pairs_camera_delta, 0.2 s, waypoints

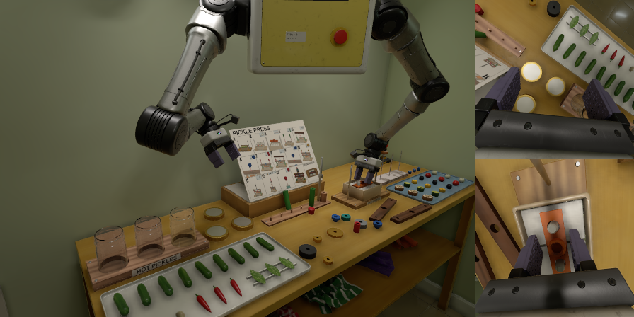R 562 93 1344, -29 95 11, -56 -26 79, 42. L -36 1 1016, 52 85 -6, -50 25 -83, 94. Base. Camera 594, 0 -95 -31

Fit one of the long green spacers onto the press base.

R: position x=-5 y=-27 z=-10 rotation rx=+0.0 ry=+1.9 rz=+0.6 grip=-3 | L: position x=+0 y=+0 z=+0 | base forward=+0 left=+0 turn_left=+0.0
